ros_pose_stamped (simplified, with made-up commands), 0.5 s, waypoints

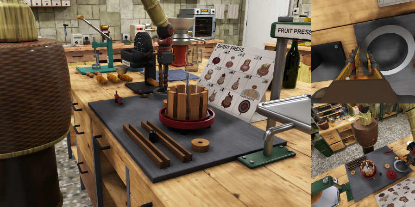R 718 88 873, 0 1 -100, -26 -97 -1, 18. Base. Camera -98 -1048 1234, 53 79 -31, 83 -56 0
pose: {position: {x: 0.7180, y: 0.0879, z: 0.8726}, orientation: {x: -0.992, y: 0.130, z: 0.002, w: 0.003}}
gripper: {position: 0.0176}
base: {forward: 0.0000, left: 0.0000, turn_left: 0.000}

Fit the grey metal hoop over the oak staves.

pose: {position: {x: 0.7336, y: 0.0359, z: 0.9255}, orientation: {x: -0.993, y: 0.115, z: 0.001, w: -0.002}}
gripper: {position: 0.0001}
base: {forward: -0.0001, left: -0.0001, turn_left: 0.000}
